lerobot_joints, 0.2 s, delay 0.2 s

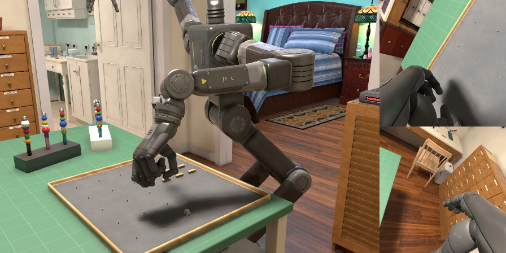R joints 3 128 32 91 120 -78 21, 416 -369 479, 0 0 -100, 100 0 0, 96, tips 15 -12 123, 21 106 124, 4 106 125, -13 107 122, -28 104 102. L joints 121 100 -121 98 66 -65 14, 355 618 75, -26 18 -95, -94 -26 21, 10, tips 18 -29 106, 17 -65 108, 7 -43 74, -10 -40 66, -21 -39 59. Torso joints 257. Base. Camera 479 1350 423, -24 -93 -28, -97 26 -1
{"right_j1.pos": 3.1, "right_j2.pos": 128.4, "right_j3.pos": 31.6, "right_j4.pos": 91.2, "right_j5.pos": 119.8, "right_j6.pos": -77.6, "right_j7.pos": 20.5, "right_grip.pos": 100, "right_thumb_x.pos": 14.9, "right_thumb_y.pos": -12.0, "right_thumb_z.pos": 123.1, "right_index_x.pos": 21.1, "right_index_y.pos": 105.6, "right_index_z.pos": 124.2, "right_middle_x.pos": 3.9, "right_middle_y.pos": 106.3, "right_middle_z.pos": 125.3, "right_ring_x.pos": -12.5, "right_ring_y.pos": 106.7, "right_ring_z.pos": 121.6, "right_little_x.pos": -28.2, "right_little_y.pos": 104.4, "right_little_z.pos": 102.2, "left_j1.pos": 120.7, "left_j2.pos": 99.6, "left_j3.pos": -120.9, "left_j4.pos": 98.1, "left_j5.pos": 65.8, "left_j6.pos": -64.9, "left_j7.pos": 14.2, "left_grip.pos": 11, "left_thumb_x.pos": 17.6, "left_thumb_y.pos": -28.8, "left_thumb_z.pos": 106.4, "left_index_x.pos": 17.5, "left_index_y.pos": -65.1, "left_index_z.pos": 107.6, "left_middle_x.pos": 6.7, "left_middle_y.pos": -43.2, "left_middle_z.pos": 73.5, "left_ring_x.pos": -10.0, "left_ring_y.pos": -40.4, "left_ring_z.pos": 66.0, "left_little_x.pos": -21.3, "left_little_y.pos": -39.0, "left_little_z.pos": 59.5, "t1.pos": 256.7, "forward.pos": 0.0, "left.pos": 0.0, "turn_left.pos": 0.0}

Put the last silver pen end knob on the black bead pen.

{"right_j1.pos": 3.0, "right_j2.pos": 128.3, "right_j3.pos": 31.4, "right_j4.pos": 91.5, "right_j5.pos": 119.7, "right_j6.pos": -77.3, "right_j7.pos": 20.7, "right_grip.pos": 100, "right_thumb_x.pos": 14.9, "right_thumb_y.pos": -12.0, "right_thumb_z.pos": 123.1, "right_index_x.pos": 21.1, "right_index_y.pos": 105.6, "right_index_z.pos": 124.3, "right_middle_x.pos": 3.9, "right_middle_y.pos": 106.3, "right_middle_z.pos": 125.3, "right_ring_x.pos": -12.6, "right_ring_y.pos": 106.7, "right_ring_z.pos": 121.6, "right_little_x.pos": -28.2, "right_little_y.pos": 104.3, "right_little_z.pos": 102.2, "left_j1.pos": 123.6, "left_j2.pos": 113.8, "left_j3.pos": -125.5, "left_j4.pos": 101.2, "left_j5.pos": 55.5, "left_j6.pos": -55.2, "left_j7.pos": 34.7, "left_grip.pos": 11, "left_thumb_x.pos": 17.6, "left_thumb_y.pos": -28.9, "left_thumb_z.pos": 106.4, "left_index_x.pos": 17.3, "left_index_y.pos": -65.0, "left_index_z.pos": 107.5, "left_middle_x.pos": 6.6, "left_middle_y.pos": -44.0, "left_middle_z.pos": 72.9, "left_ring_x.pos": -10.0, "left_ring_y.pos": -40.4, "left_ring_z.pos": 66.1, "left_little_x.pos": -21.1, "left_little_y.pos": -39.1, "left_little_z.pos": 59.5, "t1.pos": 258.5, "forward.pos": -0.2, "left.pos": 0.2, "turn_left.pos": 0.0}
